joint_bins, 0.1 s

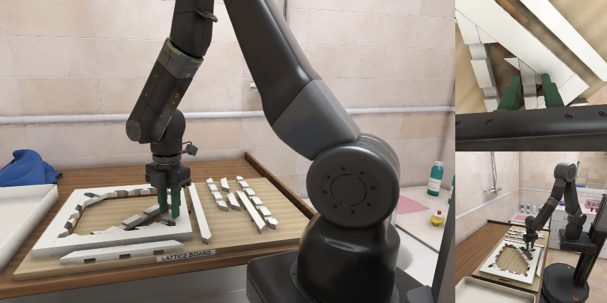R joints -41 42 101 0 36 91, 426 233 861, 0 0 -100, -77 -64 0, 31. Torso joints 473. Base. Camera -267 312 1201, 92 -31 -26, -32 -95 1

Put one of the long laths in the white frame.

128 128 131 128 125 128 71 128 128 128 128
